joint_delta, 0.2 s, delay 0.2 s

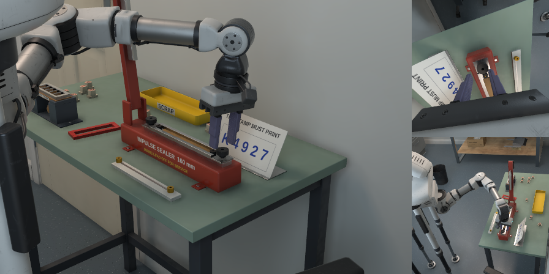R joints -20 106 89 100 74 94 39, 667 -240 99, -2 11 -99, -87 49 7, 36. Torso joints 523. Base. Camera -392 -667 609, 84 37 -40, 40 -92 -1

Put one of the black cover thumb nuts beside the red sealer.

R462454457556531471796500 B500500500
